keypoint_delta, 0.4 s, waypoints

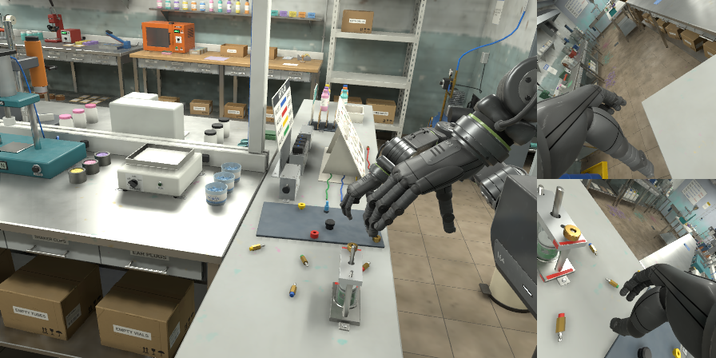R 275 565 1040, 1 100 0, -99 0 -16, 33, tips 12 16 104, 20 62 105, 6 62 105, -8 34 55, -18 32 50. L 191 263 467, 0 100 0, 100 0 -3, 81, tips 13 10 103, 18 -89 104, 3 -90 105, -11 -90 102, -24 -88 86. Base. Camera 719, 2 41 91, 100 -5 0

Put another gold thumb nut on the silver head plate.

R553540568481501532517501468t500499500i500500500m500500500l500500500 L500500500500500499500500499 B500500500
